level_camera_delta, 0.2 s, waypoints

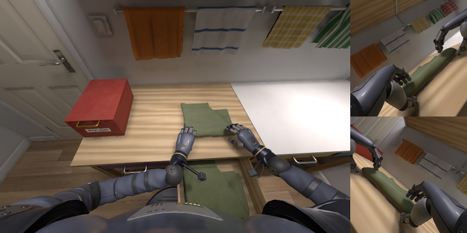R 281 542 299, -32 73 60, -35 -68 64, 44, tips 15 17 124, 21 76 125, 4 77 125, -13 77 122, -28 79 109. L 84 545 286, 24 74 63, -27 68 -69, 44, tips 15 -17 124, 21 -76 125, 4 -77 125, -13 -77 122, -28 -79 109. Base. Head 0 52. Camera 729, 0 79 62, 100 0 0

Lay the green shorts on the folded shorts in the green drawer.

R500506501499500500499t500500500i500500500m500500500r500500500l500500500 L499507500500500500500t500499500i500500500r500500500l500500500 B500500500
